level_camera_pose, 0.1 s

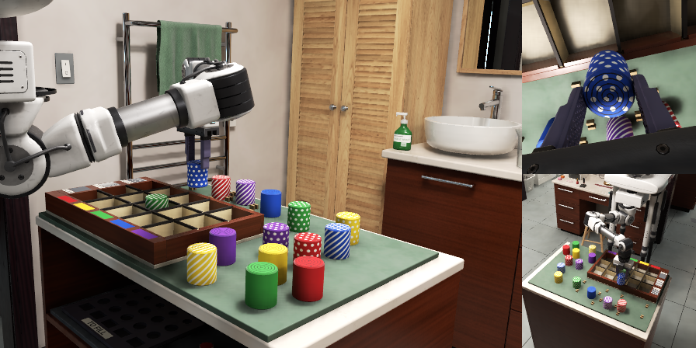R -151 261 1303, 0 100 1, -71 0 71, 47. Base. Camera 405, 1 22 98, 100 -3 0
R462565576500600501429500571047 B500500500

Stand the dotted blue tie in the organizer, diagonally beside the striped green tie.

R467566562500600501429500571045
